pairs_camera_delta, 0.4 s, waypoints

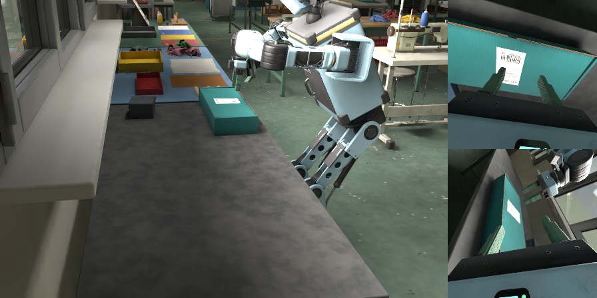R 106 -378 2271, -28 48 -83, -20 -88 -43, 78. L 54 -284 2059, -12 92 37, 17 38 -91, 68. Base. Camera 710, 2 -92 -40

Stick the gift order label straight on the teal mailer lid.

R: position x=-2 y=-14 z=+11 rotation rx=+0.0 ry=-0.5 rz=-1.2 grip=+1 | L: position x=+4 y=-11 z=-19 rotation rx=-0.3 ry=-0.5 rz=+1.2 grip=+2 | base forward=+0 left=+0 turn_left=+0.0
